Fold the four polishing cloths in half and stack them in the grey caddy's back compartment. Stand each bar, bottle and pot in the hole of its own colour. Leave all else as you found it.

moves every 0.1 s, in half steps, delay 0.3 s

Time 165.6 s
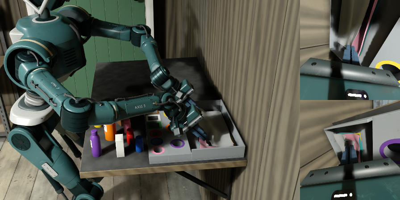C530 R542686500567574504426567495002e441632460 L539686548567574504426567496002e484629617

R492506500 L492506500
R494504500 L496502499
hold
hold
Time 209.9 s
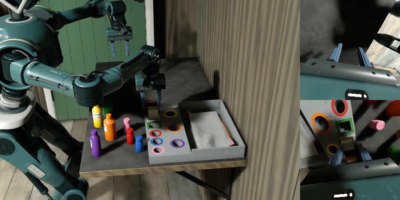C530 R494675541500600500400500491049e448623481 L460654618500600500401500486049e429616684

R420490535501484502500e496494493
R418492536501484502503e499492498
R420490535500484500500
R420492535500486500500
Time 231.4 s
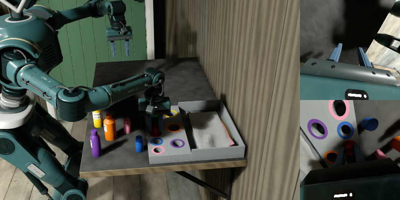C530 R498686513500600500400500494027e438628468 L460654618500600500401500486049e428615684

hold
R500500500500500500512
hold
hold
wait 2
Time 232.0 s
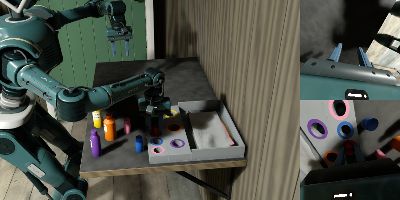C530 R498686513500600500400500494032e438628468 L460654618500600500401500486049e429615684

hold
R500494500
R500488500
R499476498
R497468497
R487464489
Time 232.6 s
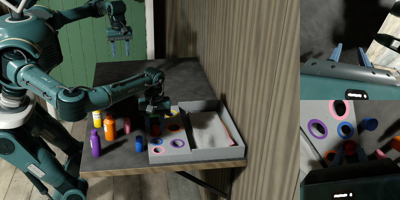C530 R498685513500600500400500494039e438628468 L460654618500600500401500486049e429615684

R476464479500500500503
R462470465
R453478456
R451484455
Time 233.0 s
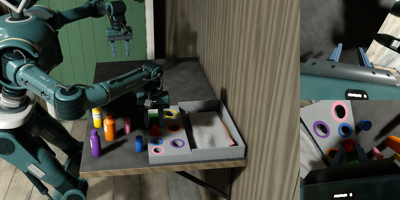C530 R496679512500600500400500494039e437626467 L460654618500600500401500486049e428615684

R457488462
R468494473
R479496483
R492498492
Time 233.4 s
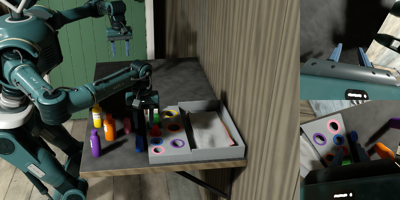C530 R487674503500600500400500494042e428623458 L460654618500600500401500486049e428615684

hold
hold
R500500500
hold
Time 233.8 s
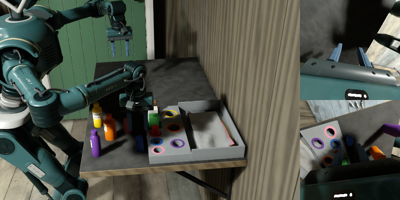C530 R483673499500600500400500494042e422623455 L460654618500600500401500486049e428615684

R500506500
R500512500
R502522499498500501500
R502530499
R500538500
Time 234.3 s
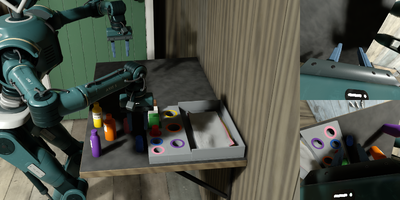C530 R483674499500600500400500494042e422623455 L460654618500600500401500486049e428615684

R500542500
R500538500
R500532500
R500522500
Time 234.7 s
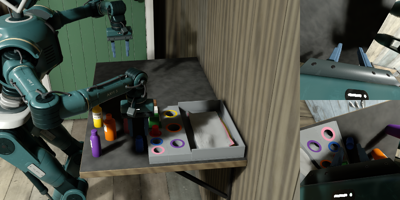C530 R483681499500600499400499494042e423625455 L460654618500600500401500486049e429615684

R500514500
R500506500
hold
hold
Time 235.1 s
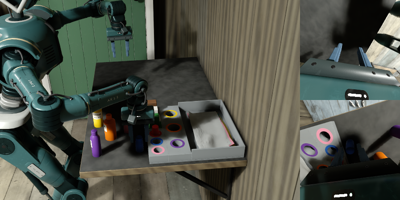C530 R483687499500600499400500494042e423627455 L460654618500600500401500486049e429615684

R500500500500500500495
hold
R500500500500500500495
hold
R500500500500500500495
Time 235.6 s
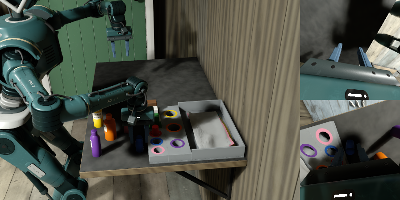C530 R483687499500600499400500494038e423627455 L460654618500600500401500486049e429615684

hold
R500500500500500500495
hold
hold
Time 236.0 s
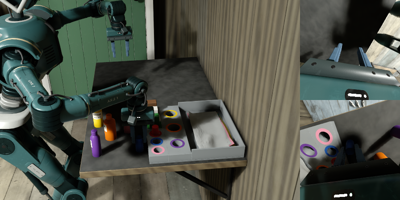C530 R483687499500600499400500494028e423627455 L460654618500600500401500486049e429615684

R500502500500500500495
hold
R500502500500500500505
hold
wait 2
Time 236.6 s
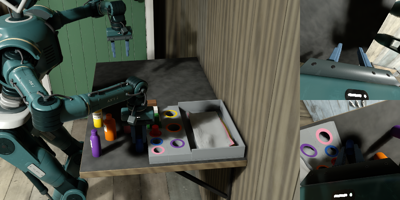C530 R483687499500600499400500494025e423627455 L460654618500600500401500486049e429615684

hold
R500496500
R500488500
R500474500500500500505e499486498
R502460499
R504452501500500500505
R509454502
R519462503
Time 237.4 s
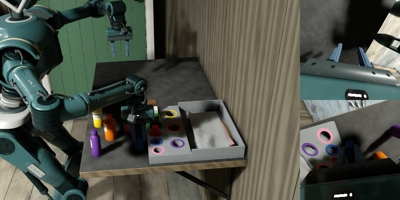C530 R483685499500600499400500494024e423626455 L460654618500600500401500486049e429615684

R530474503
R540488504
R547500506
R547504506
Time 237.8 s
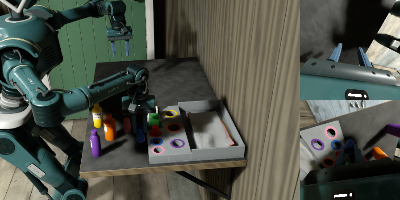C530 R485675500500600499400500494024e424623456 L460654618500600500401500486049e429615684

R542502503
R530500503
R519500501
hold
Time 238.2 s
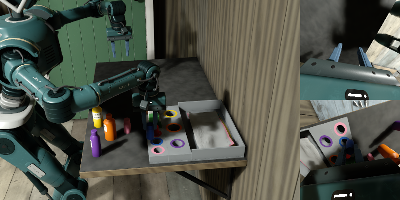C530 R494674501499600499400499494024e431624461 L460654618500600500401500486049e428615684

hold
hold
R500502500
R500506500502500499500
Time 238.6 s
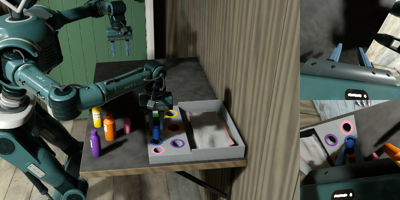C530 R499674501499600499400499494024e434624464 L460654618500600500401500486049e429615684

R502508499
R501508498
R499508498
R500510500
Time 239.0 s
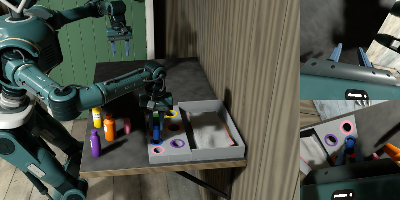C530 R499675501500600500400500494024e434624464 L460654618500600500401500486049e428615684

R500510500
R500510500
R500508500
R500510500
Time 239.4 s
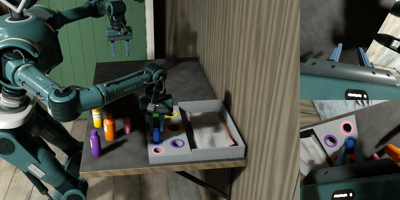C530 R499677501500600500400500494024e434625464 L460654618500600500401500486049e428615684

R500510500
R500510500
R500510500
R500510500
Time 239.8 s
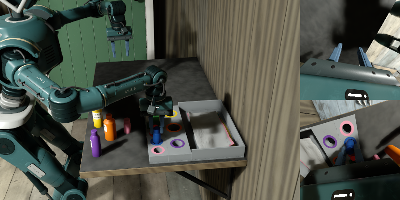C530 R499679501500600500400500494024e434625464 L460654618500600500401500486049e428615684

R500512500
R500512500e498498499
R500510500e500498500
R500508500e500500500
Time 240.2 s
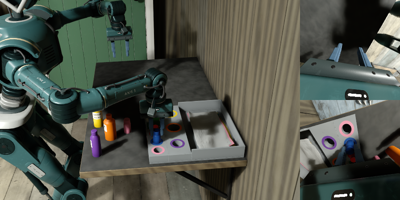C530 R499681501500600500400500494024e433626464 L460654618500600500401500486049e428615684

R500510500e500504500
R500510500e500502500
R500510500
R500508500
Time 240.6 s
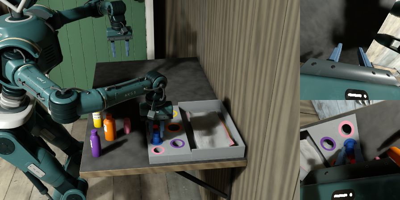C530 R499684501500600500400500494024e433626464 L460654618500600500401500486049e428615684

R500508500
R502506499
R500500500
R500500500
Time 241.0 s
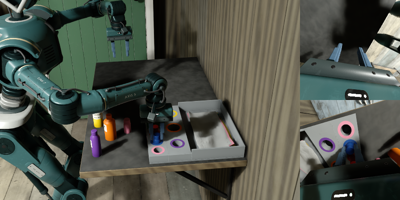C530 R499685501500600500400500494024e433627464 L460654618500600500401500486049e428615684

hold
hold
hold
hold
R500500500500500500513
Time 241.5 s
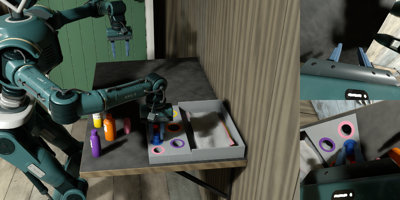C530 R499685501500600500400500494024e433627464 L460654618500600500401500486049e428615684

hold
hold
hold
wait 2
R500494500
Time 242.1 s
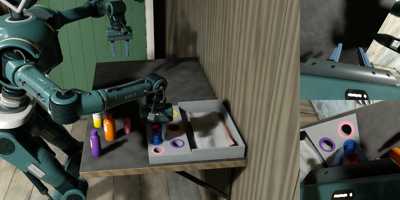C530 R499685501500600500400500494037e433627464 L460654618500600500401500486049e428615684

R500488500
R500476500
R500466500
R498456501
R495452505
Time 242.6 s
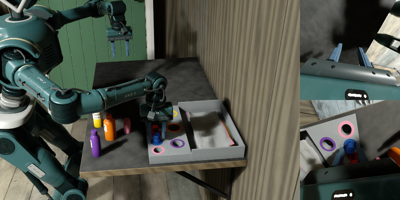C530 R499684501500600500400500494037e433627464 L460654618500600500401500486049e429615684

R485456514500504500500
R474464526500506500500
R459476540500508500500
R447486551500508500500
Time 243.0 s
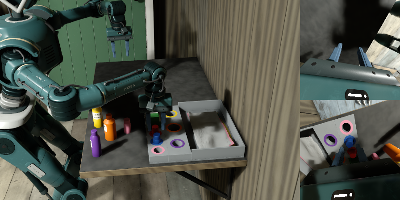C530 R498674502500600500400500494037e433624463 L460654618500600500401500486049e429615684

R443492558500510500500
R440496561501510502503
R440496561501510502500e502496501
R441496559501510502500e505492503
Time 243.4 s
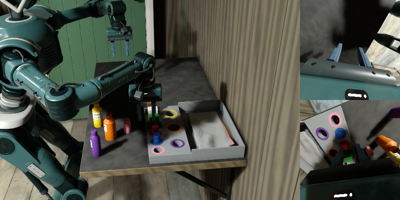C530 R489670511501600500400501500037e432623462 L460654618500600500401500486049e428615684

R448496553500510500500e508494506
R456496545500508500500e508502506
R469498531
R480500520501502502500
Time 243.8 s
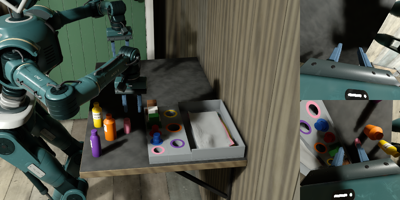C530 R476669523501600500400501508040e432622462 L460654618500600500401500486049e429615684

hold
R497498503
hold
hold
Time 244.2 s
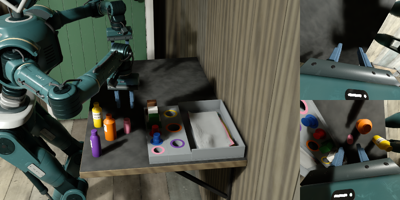C530 R470668529500600500401500511040e434622464 L460654618500600500401500486049e429615684

R502506501
R502512501
R501522502
R500530500501502502500
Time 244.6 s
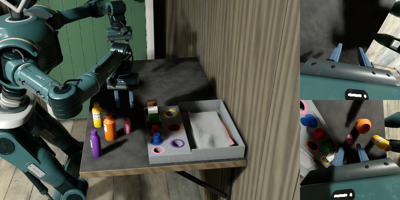C530 R470668529500600500401500511040e434622464 L460654618500600500401500486049e428615684

R500540500
R502544501
R502544501
R501542502
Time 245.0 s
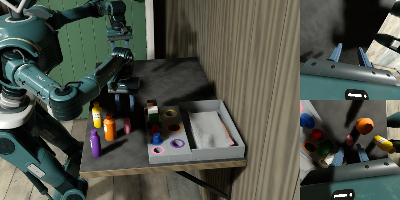C530 R471673529499600500401499512040e434624464 L460654618500600500401500486049e428615684

R500538500
R500530500
R500520500
R500512500
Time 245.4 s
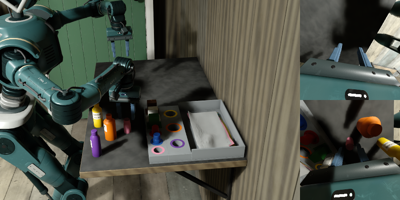C530 R471683530499600500401499512040e434628464 L460654618500600500401500486049e428615684

R500506500
hold
hold
R500500500500500500495
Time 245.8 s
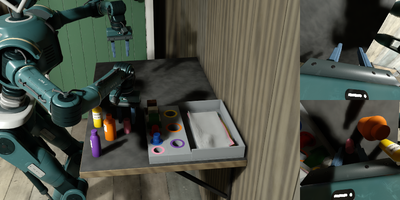C530 R471687530499600500401499512040e434629464 L460654618500600500401500486049e428615684

hold
R500500500500500500495
hold
R500500500500500500495
hold
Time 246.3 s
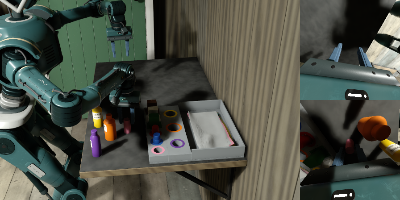C530 R471687530499600500401499512035e434630464 L460654618500600500401500486049e428615684

R500500500500500500495
hold
R500500500500500500495
hold
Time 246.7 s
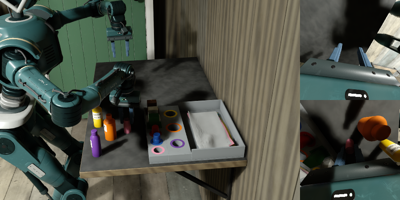C530 R471687530499600500401499512027e434630464 L460654618500600500401500486049e428615684

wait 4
R500494500
R500486500
R500474500
R500464500
R500452500
